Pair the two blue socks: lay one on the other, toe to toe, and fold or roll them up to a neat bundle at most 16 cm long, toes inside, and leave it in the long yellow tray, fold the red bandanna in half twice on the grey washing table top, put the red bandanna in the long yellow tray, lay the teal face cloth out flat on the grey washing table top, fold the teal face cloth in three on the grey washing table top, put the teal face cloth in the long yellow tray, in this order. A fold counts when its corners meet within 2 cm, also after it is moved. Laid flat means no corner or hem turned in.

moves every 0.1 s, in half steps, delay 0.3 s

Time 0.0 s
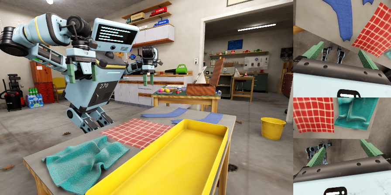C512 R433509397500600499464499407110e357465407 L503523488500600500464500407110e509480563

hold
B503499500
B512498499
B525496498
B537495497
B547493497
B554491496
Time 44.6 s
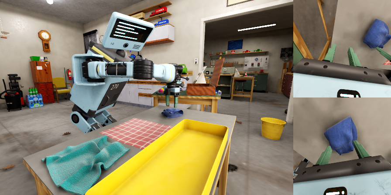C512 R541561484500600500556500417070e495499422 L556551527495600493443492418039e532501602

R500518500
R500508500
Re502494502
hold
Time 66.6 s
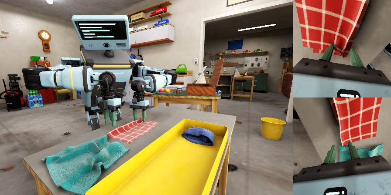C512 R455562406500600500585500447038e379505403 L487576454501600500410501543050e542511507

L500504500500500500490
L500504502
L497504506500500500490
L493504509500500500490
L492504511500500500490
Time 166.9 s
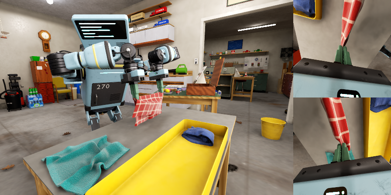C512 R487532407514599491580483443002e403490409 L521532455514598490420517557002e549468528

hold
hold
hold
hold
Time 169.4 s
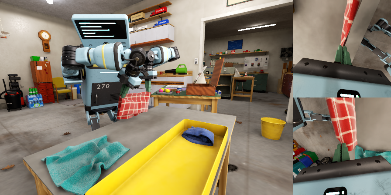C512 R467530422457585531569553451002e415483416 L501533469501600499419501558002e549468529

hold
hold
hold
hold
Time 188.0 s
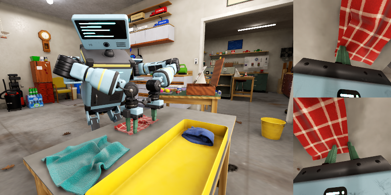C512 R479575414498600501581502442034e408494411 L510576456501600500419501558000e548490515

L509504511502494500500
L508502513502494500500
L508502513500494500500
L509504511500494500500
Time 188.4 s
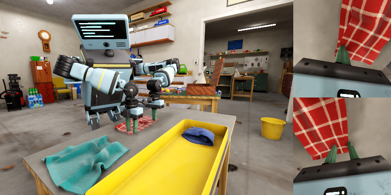C512 R479575414498600501581502442034e408494411 L511576458500600499417500555000e549490517

L507502509500494500500
L505502507
L503504505502498500500
hold
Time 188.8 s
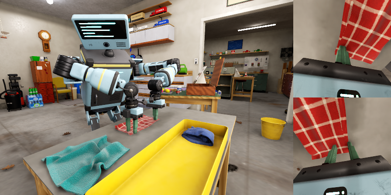C512 R479575414498600501581502442034e408494411 L512576460500600499414500552000e550490520

hold
R500502500
R500496500500500500497
R498490500
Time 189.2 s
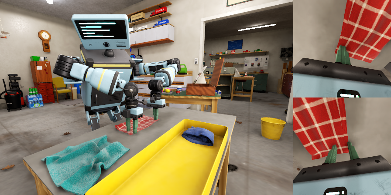C512 R479575414498600501581502442034e408494411 L513576461500600500413500550000e550490520

R498486498500500500495
R498486500
R496490501500500498491
R494494501
R492498501500500500496
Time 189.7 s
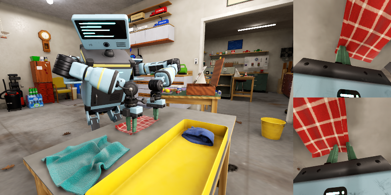C512 R479573414498600501581502442026e408493411 L513576461500600500413500550000e550490520

R494504501500500500500
R496508501
R498512502
R498514500
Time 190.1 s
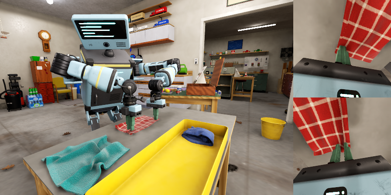C512 R478572415499600501581501442013e406492410 L513576461500600500413500550000e550490520

R500514500
R500510500
hold
hold
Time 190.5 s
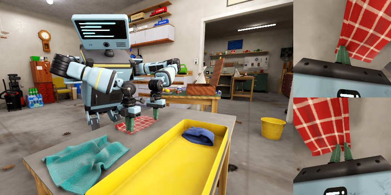C512 R477574415499600501581501442013e405493410 L513576461500600500413500550000e550490520

R500496500
R500490500500500500497 L500502500
R500478500500502498496 L500496502
R498468502500506498500 L500488500
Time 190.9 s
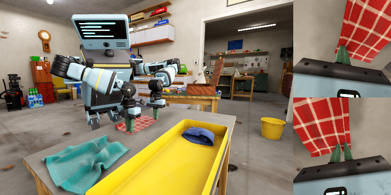C512 R477575415499600501581501442013e405493410 L513576461500600500413500550000e550490520

R489466505498518498500e484468496 L498476498
R479468507499532494500 L495468493500502500510
R468472512497550490500 L485466478500504500509
R462476515496564487492 L474468458500504500516
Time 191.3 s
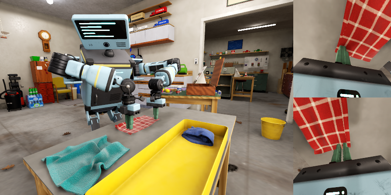C512 R477570415500600500579500439008e404491410 L513574461500600500413499550000e551489521

R458480514496570487500 L462474442500506500500
R459484517498572484500e453472491 L453478431500508500518e457492431
R465492519501572482500e454478494 L450482424500510500500e448494426
R471498522503572478500e456488494 L450486424500508498505e445496432
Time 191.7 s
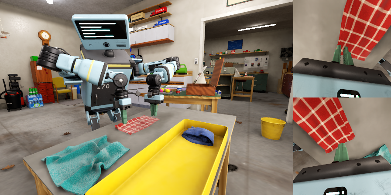C512 R469564418508600496549492413000e395484407 L509567454500600500415500552017e549487517

R475502523505570477500 L447496428
R479504523505570477500 L445504432500502500503
R479508521505566477500 L447510434
R481506520503562478500 L449514434498502500503
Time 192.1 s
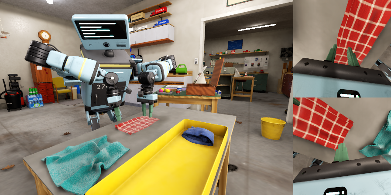C512 R462562422520597489497490401000e385480405 L498564438500600501418500557033e538486502

R484504514502548482500 L450514438e436518453
R490502511502532488500 L453514443e433514456
R495500505501516494500 L466508457
L477506475
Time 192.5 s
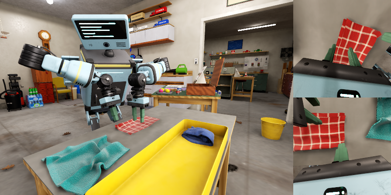C512 R458563426529594481451498413000e379483404 L487566424500600501419500558039e525490489

L490502486
L497502494
hold
L500500500
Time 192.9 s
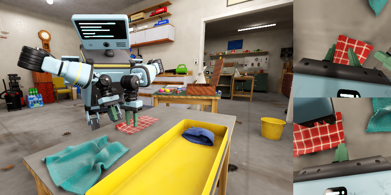C512 R457563427531593478442500419000e377485403 L480568416500600501419500558039e514493482

hold
hold
R505504495497500495500 L502506502
R511506491491500489500 L502514502502500502500
R520508487486500482500e500516498 L501524504
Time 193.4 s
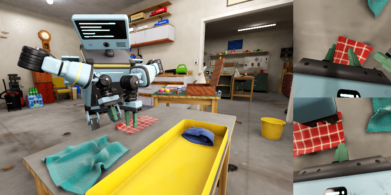C512 R457563427531593479442500418000e377485403 L480568415500600500419500558039e513494482

R525510483483500477500e502520498 L501530506502500502500
R522510485485500480500 L501530506
R518510490490500484500 L501524504
R511508493495500491500 L500516502
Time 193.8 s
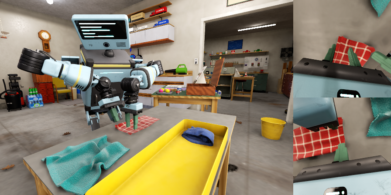C512 R460565425540587472442500419000e377487403 L480572416499600501419499558039e513495482

L500508502
hold
L500502500
R500502500
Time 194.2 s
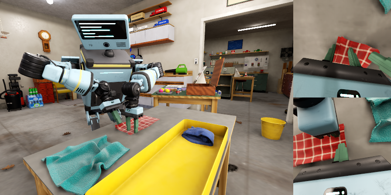C512 R463566423548581466442500419000e378492403 L480576417499600501419498558039e513499482

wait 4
L500504500
hold
L500506500
L500506500502500502497
L500506498
L502506498500500500497
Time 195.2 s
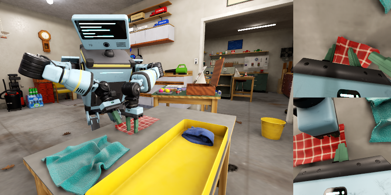C512 R463567423548581466442500419000e378492403 L480576417499600501419498558039e513499482

L502506498500500500500
L502506498500500500497
L504506499
hold
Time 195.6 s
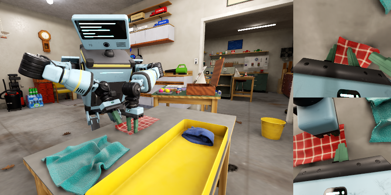C512 R463567423548581466442500419000e378492403 L480576416499600501419498558033e513499482

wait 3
R500504498
R500510498
R502520498
R502524498
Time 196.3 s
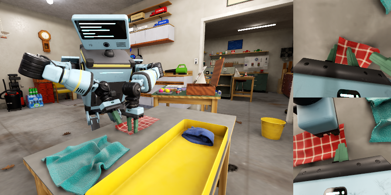C512 R463567423548581466442500419000e378492403 L481576416499600501419498558030e513499482

R502524498
R500522500
R500514500
R500508500
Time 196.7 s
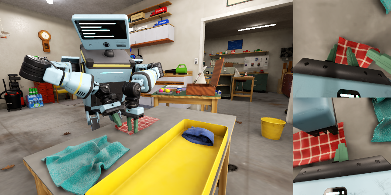C512 R464571423548581466442500419000e378495403 L481576416499600501419498558030e513499482

R500504500
hold
hold
hold
R498504502
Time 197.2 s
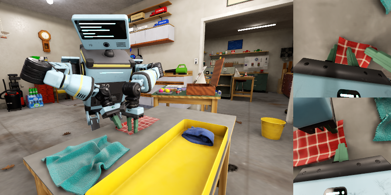C512 R464573423548581466442500419000e378497403 L481576416499600501419498558030e513499482

R494502503
R489502507
R486504510
R484504512
R484502510
R484502510
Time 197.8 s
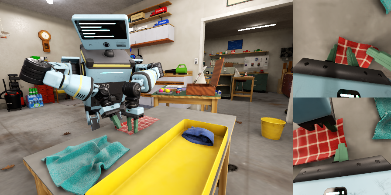C512 R462573424548581466442500419000e378498403 L481576416498600501419498558030e513499482

R486504510
R489504509
R489504507
hold
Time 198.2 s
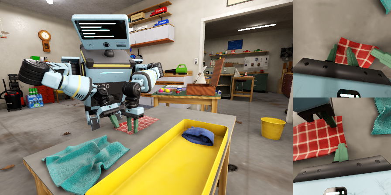C512 R459573426548581466442500419000e376498403 L481576416498600501419498558030e513499482

hold
hold
L502500498
L502490498
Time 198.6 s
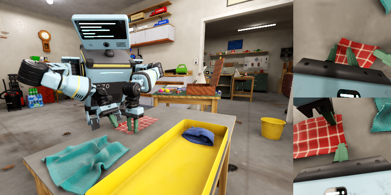C512 R458573427548581466442501419000e375499403 L481576416498600501419498558030e513499482

L502478498
L500468500
L500472500
L500482500
L500492500
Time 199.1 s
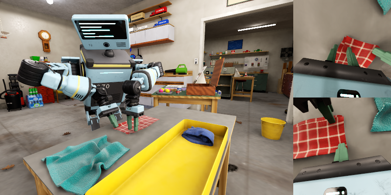C512 R457573427548581466442501419000e375499403 L481573416499600501419498558030e514498482

L500496500
hold
hold
hold
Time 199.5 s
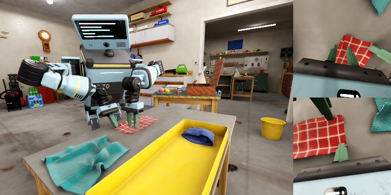C512 R457573427548581466442501419000e375499403 L481570416499600501419498558030e514496482

R500498500 L503496505502512502503
R500490500 L509492511501526504507
R502478502 L517486521501544506500e526488514
R505466507502500502514 L522480529501562506506
R513462520505500507500 L526478532501572508500
